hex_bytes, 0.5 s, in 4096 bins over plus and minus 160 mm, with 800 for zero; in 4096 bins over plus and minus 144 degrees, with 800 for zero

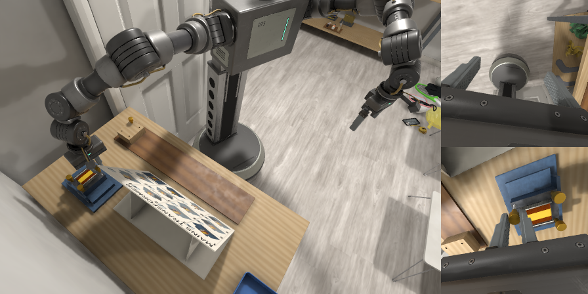R -391 775 433, 0 100 0, -66 0 -75, 19. L 559 621 572, 0 100 0, -84 0 -55, 110. Base. Camera 901, 5 82 57, 100 -7 0

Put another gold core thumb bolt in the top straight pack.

8098038D87FF7FF7F2FFF800800800800800800000800800800
